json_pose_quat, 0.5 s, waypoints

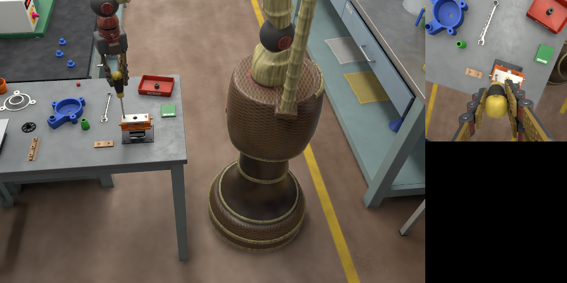R 558 277 1121, 3 0 -100, -84 -55 -2, 31. Base. Camera 140 1290 1974, 6 -67 -74, -99 -11 2
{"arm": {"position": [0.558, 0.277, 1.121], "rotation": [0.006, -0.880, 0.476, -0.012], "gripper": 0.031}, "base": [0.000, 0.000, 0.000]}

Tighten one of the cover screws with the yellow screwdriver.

{"arm": {"position": [0.551, 0.277, 1.116], "rotation": [0.009, -0.437, 0.899, -0.003], "gripper": 0.000}}
